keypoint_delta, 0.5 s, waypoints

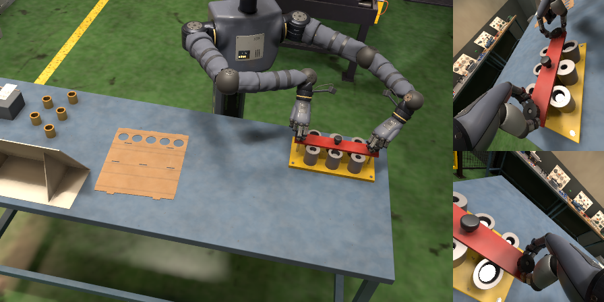R 360 1255 1313, 0 100 0, -17 0 -99, 31, tips 9 22 124, 24 68 125, 6 68 125, -10 43 56, -22 41 51. L 645 1254 1258, 0 100 -1, 82 0 57, 31, tips 21 -23 124, 24 -69 125, 6 -68 125, -10 -43 56, -22 -42 51. Base. Camera 1371, 4 72 69, 100 -5 0

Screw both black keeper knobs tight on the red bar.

R502499499499500497501500505t500498500i500502500m500502500r500499500l501500501 L500499501497501498505501503t500502500i500498500m500498500r500501500l501501500 B500500500
